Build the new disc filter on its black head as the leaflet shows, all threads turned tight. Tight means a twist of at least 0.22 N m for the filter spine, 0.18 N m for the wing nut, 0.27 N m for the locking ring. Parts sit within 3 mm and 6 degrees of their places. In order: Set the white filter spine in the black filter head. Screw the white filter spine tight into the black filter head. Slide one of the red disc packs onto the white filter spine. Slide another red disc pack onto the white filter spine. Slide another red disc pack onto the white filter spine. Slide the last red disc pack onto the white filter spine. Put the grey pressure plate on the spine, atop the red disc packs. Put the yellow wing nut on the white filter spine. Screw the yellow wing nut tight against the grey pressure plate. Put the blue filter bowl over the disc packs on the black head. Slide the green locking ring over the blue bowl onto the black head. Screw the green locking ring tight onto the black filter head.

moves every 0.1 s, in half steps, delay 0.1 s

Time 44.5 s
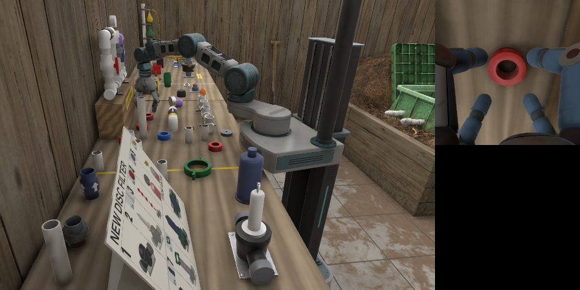C525 R414623617500600499417501556068t500456657i543500657m500543657r456500657e474540581

R500538500t500504500i496500500m500496500r504500500
R500526500501500502500t500504500m500496500
R500514500t500504501i496500501m500497501r503500501
Rt500504501i496500501m500497501r504500501
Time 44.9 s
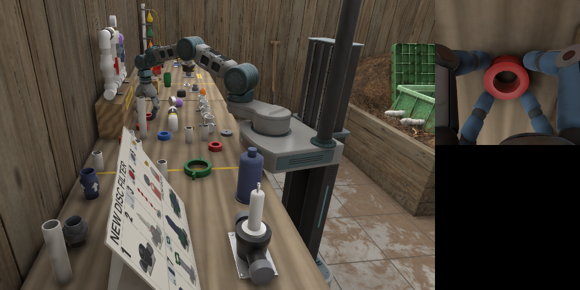C525 R414630617500600500417500556060t500460657i539500657m500538657r460500657e473543582

R500500500t500505500i496500500m500496500
Rt500506500i494500500m500495500r505500500
Rt500502499i497500499m500497499r503500499
Rt500505498i492500497m500492497r508500497
Rt500508497i488500496m500487496r512500496
Rt500509497i487500495m500486495r514500495
R500500500r513500496
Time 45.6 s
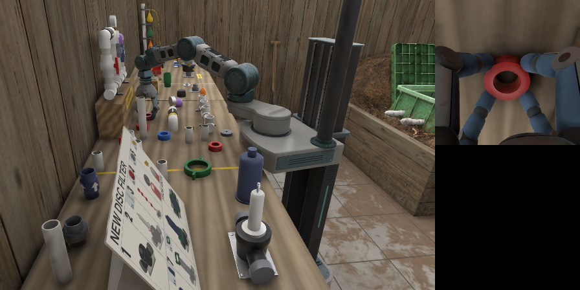C525 R414631617499600500417500556053t500464657i535500657m500536657r463500657e473543582

Rm500487496
hold
R502500500
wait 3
R504480493500498500500
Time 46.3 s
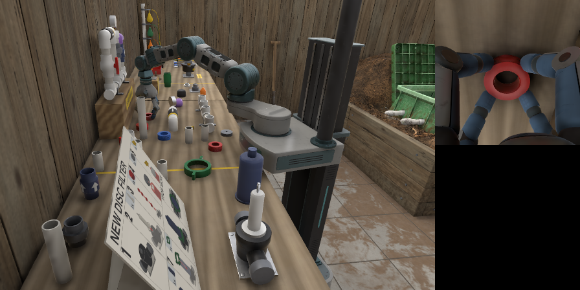C525 R414631617499600500417499556053t500464657i535500657m500536657r463500657e473542582

R513458481500496500500
R530442454500490500500
R550440426500486500500
R564440405500482498500e565402455
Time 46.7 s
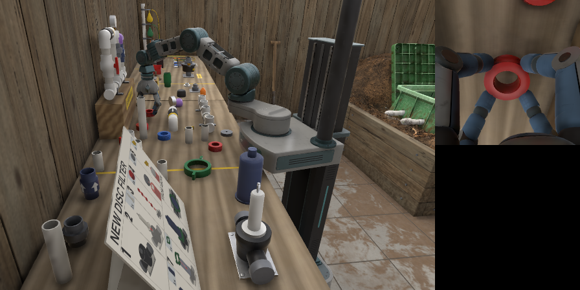C525 R418622611499600500415499552053t500464657i535500657m500536657r463500657e477534579

R570440396499480498500e573410450
R571442392499476498500e576420445
R569444390499474498500
R568446385499472498500
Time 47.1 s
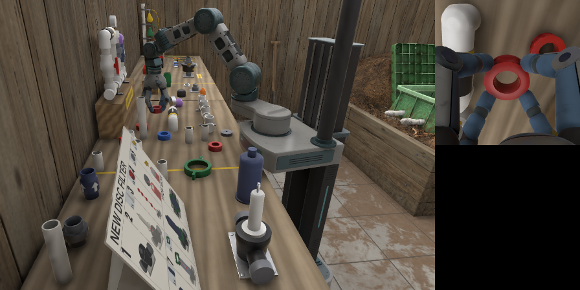C525 R432610589499600501408499538053t500464657i535500657m500536657r463500657e491514569

R567446385499472498500
R565450384499470498500
R563452382499466498500
R562454380499462498500
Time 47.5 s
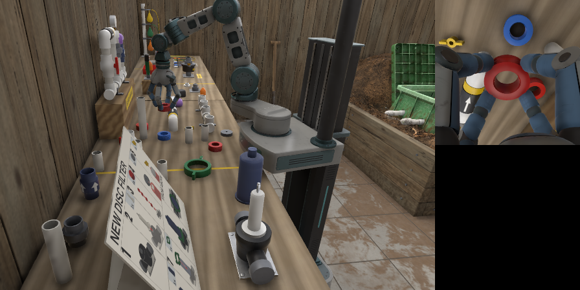C525 R446600566499600501402499519053t500464657i535500657m500536657r463500657e508503557

R560456377499460498500
R557460374499458498500
R555464374499456498500e550496492
R552466371499454498500
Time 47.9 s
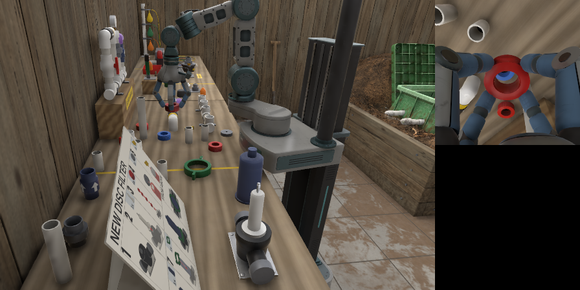C525 R458591541499600501400499490053t500464657i535500657m500536657r463500657e524499551

R550468370499452498500
R546472367499450498500
R544476367499450498500
R545478365499450498500
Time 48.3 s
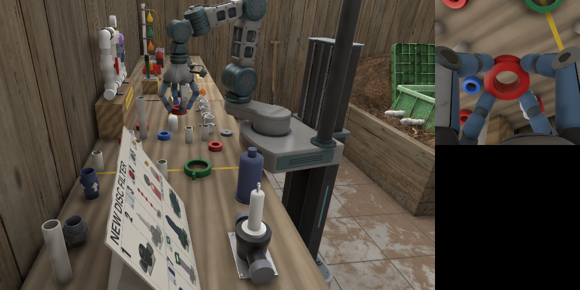C525 R468585515499600501410500457053t500464657i535500657m500536657r463500657e529499550

R543480362499450498500
R543482362498450500500
R545486365498454500500
R546488367500456500500
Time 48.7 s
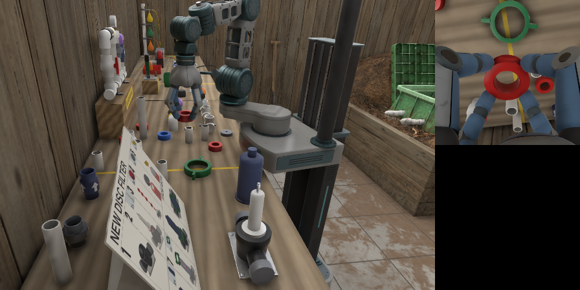C525 R477581487499600500430500429053t500464657i535500657m500536657r463500657e522500543

R548488368500458498500
R550488368498462500500
R552490369498466500500
R557490372498468500500
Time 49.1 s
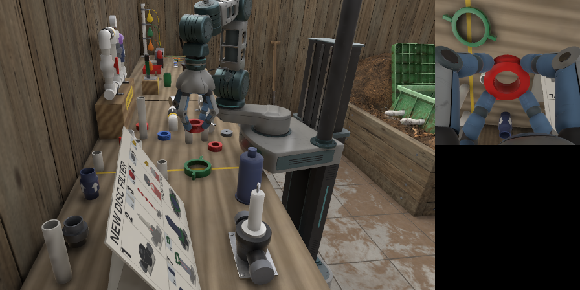C525 R487579459499600500453500412053t500464657i535500657m500536657r463500657e514499527

R559490373498470500500
R563488376498474500500
R565488376498476500500
R569490377500478500500e508520395
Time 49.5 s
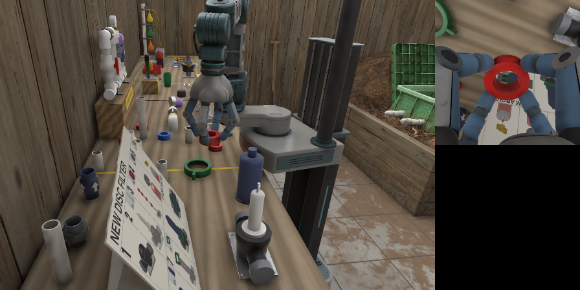C525 R500577433500600501472501404053t500464657i535500657m500536657r463500657e512500506

R570492380500482500500
R571492382498484500500
R571494382498484500500
R569496390498486501500
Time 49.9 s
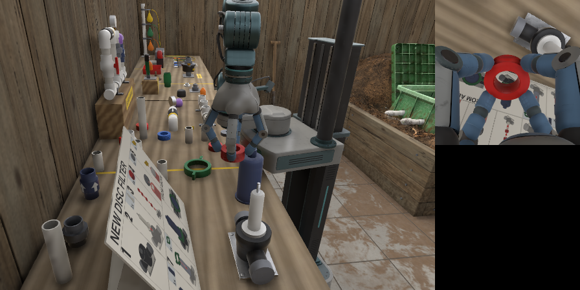C525 R514575408500600501485501401053t500464657i535500657m500536657r463500657e515505482

R562502404498488501500
R544510433
R524518463498496500500
R508514485
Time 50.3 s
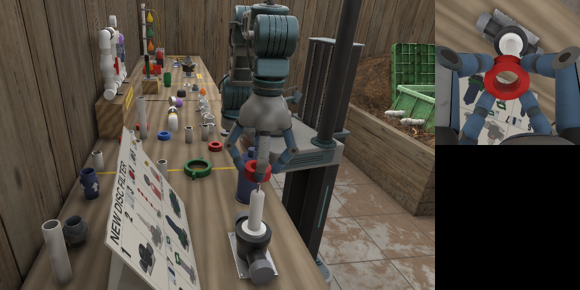C525 R526576390499600501492501400053t500464657i535500657m500536657r463500657e522511463

hold
hold
hold
hold
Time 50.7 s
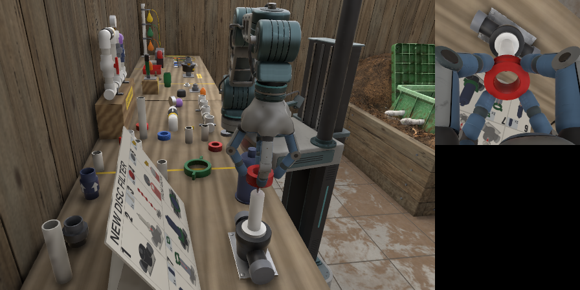C525 R526577389500600500493500400053t500464657i535500657m500536657r463500657e522512461

hold
R501520502
R501540504
R501544502
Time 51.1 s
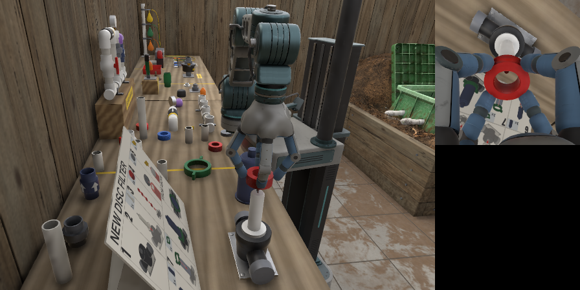C525 R526580390500600500493500400053t500464657i535500657m500536657r463500657e522512461

R500536500
R500534500
R500540502i488501497m499487496r513501496
R500556502
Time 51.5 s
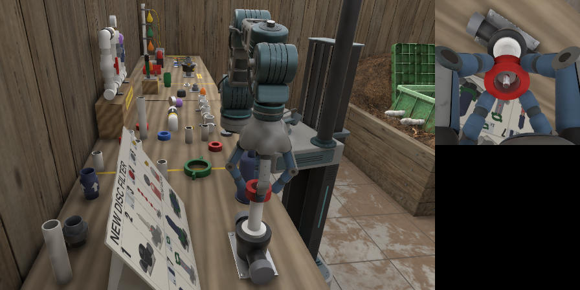C525 R526588390500600500493500400053t500464657i535500657m500536657r463500657e522513461

R500570500
R500578500e497524489
R500574500i488501496m499487496r513501496e497526489
R500556502i488501496m499487496r513501496
